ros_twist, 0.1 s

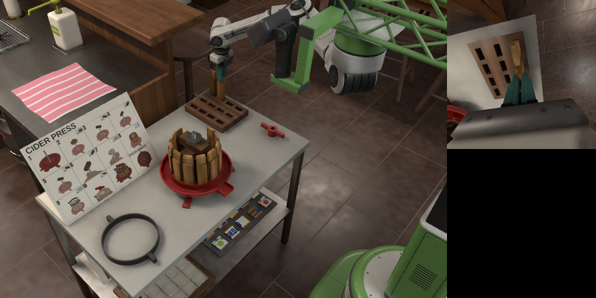R 952 -123 149, -1 0 -100, -2 -100 0, 8. Base. Camera -80 1005 1172, 49 -54 -69, -74 -67 0

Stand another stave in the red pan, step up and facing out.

twist: {linear: {x: 0.000, y: 0.001, z: 0.090}, angular: {x: 0.01, y: 0.02, z: -0.09}}
gripper: {position: 0.000}
cmd_vel: {linear: {x: 0.000, y: 0.000}, angular: {z: 0.00}}
